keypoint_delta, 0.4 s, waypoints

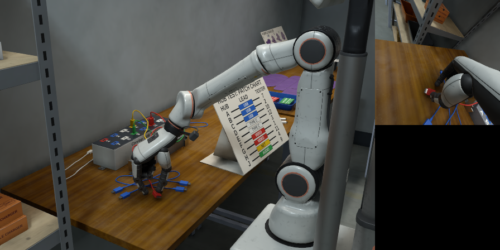R -106 652 1147, 4 100 1, -98 4 -21, 8, tips 22 46 176, 22 90 178, 9 62 106, -14 57 94, -30 56 84. Base. Camera 1560, 0 36 93, 100 -1 0

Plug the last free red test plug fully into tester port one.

R503504502506499501495499498t499494500i500500500m500500500r500500500l500500500 B500500500
